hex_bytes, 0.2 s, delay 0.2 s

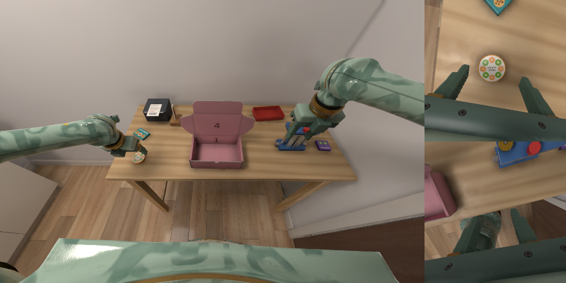R 284 375 306, 1 100 8, 100 -1 -4, 50. L -329 521 336, 0 97 26, 100 0 0, 84. Base. Head 2 53. Camera 1409, 0 80 60, 100 0 0

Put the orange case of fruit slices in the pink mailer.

8008008008008008008BD7B57ED91B8008008003D8800800800800800
